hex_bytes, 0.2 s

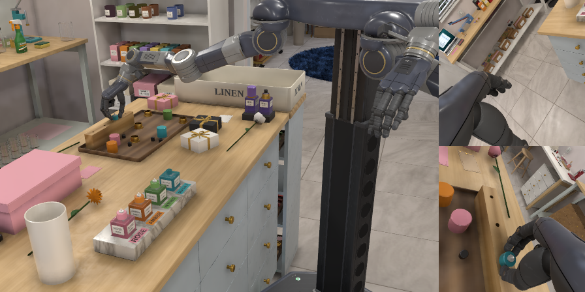R -431 655 1810, -2 100 -1, -88 -2 -48, 22, tips 15 28 125, 24 65 125, 7 65 126, -10 41 66, -22 39 59. L 349 386 973, 0 100 0, 75 0 66, 96, tips 15 12 123, 21 -106 124, 4 -106 125, -13 -107 122, -28 -104 102. Base. Camera 737, -1 40 91, 100 3 0

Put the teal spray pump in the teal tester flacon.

800800800800800800F378017EF8018007E18018007FA7F6800800800800800800800800800800800800000800800800800800800800800800800800800800800800800800800
